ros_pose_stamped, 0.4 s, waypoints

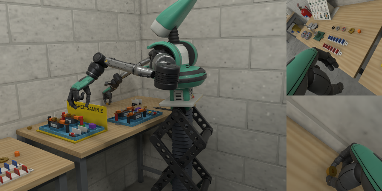R 631 -276 37, 1 -1 -100, 96 -26 1, 11, tips 15 27 124, 15 63 125, 6 44 64, -9 41 58, -21 40 52. L 313 499 223, 0 0 -100, -71 -71 0, 36, tips 15 -21 125, 23 -72 126, 7 -72 126, -10 -40 66, -22 -39 59. Base. Camera -405 1478 502, 38 -90 -20, -92 -38 -3
right_pose: {position: {x: 0.6306, y: -0.2757, z: 0.0368}, orientation: {x: 0.795, y: 0.607, z: 0.002, w: 0.005}}
right_gripper: {position: 0.0110}
right_thumb: {thumb_x: 0.0151, thumb_y: 0.0274, thumb_z: 0.1242}
right_index: {index_x: 0.0152, index_y: 0.0627, index_z: 0.1252}
right_middle: {middle_x: 0.0063, middle_y: 0.0440, middle_z: 0.0643}
right_ring: {ring_x: -0.0094, ring_y: 0.0410, ring_z: 0.0576}
right_little: {little_x: -0.0212, little_y: 0.0405, little_z: 0.0521}
left_pose: {position: {x: 0.3127, y: 0.4989, z: 0.2234}, orientation: {x: 0.924, y: -0.383, z: -0.002, w: 0.002}}
left_gripper: {position: 0.0360}
left_thumb: {thumb_x: 0.0148, thumb_y: -0.0212, thumb_z: 0.1246}
left_index: {index_x: 0.0235, index_y: -0.0720, index_z: 0.1256}
left_middle: {middle_x: 0.0066, middle_y: -0.0724, middle_z: 0.1258}
left_ring: {ring_x: -0.0099, ring_y: -0.0404, ring_z: 0.0658}
left_little: {little_x: -0.0216, little_y: -0.0390, little_z: 0.0594}
base: {forward: 0.0000, left: 0.0000, turn_left: 0.000}

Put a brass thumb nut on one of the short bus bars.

right_pose: {position: {x: 0.5693, y: -0.2121, z: 0.0690}, orientation: {x: 0.795, y: 0.607, z: 0.001, w: 0.004}}
right_gripper: {position: 0.0000}
right_thumb: {thumb_x: 0.0159, thumb_y: 0.0392, thumb_z: 0.1214}
right_index: {index_x: 0.0172, index_y: 0.0515, index_z: 0.1226}
right_middle: {middle_x: 0.0063, middle_y: 0.0450, middle_z: 0.0628}
right_ring: {ring_x: -0.0094, ring_y: 0.0411, ring_z: 0.0575}
right_little: {little_x: -0.0213, little_y: 0.0418, little_z: 0.0510}
left_pose: {position: {x: 0.3124, y: 0.4991, z: 0.2234}, orientation: {x: 0.924, y: -0.383, z: -0.001, w: 0.002}}
left_gripper: {position: 0.0359}
left_thumb: {thumb_x: 0.0150, thumb_y: -0.0209, thumb_z: 0.1246}
left_index: {index_x: 0.0234, index_y: -0.0720, index_z: 0.1256}
left_middle: {middle_x: 0.0066, middle_y: -0.0728, middle_z: 0.1258}
left_ring: {ring_x: -0.0100, ring_y: -0.0401, ring_z: 0.0652}
left_little: {little_x: -0.0216, little_y: -0.0391, little_z: 0.0596}
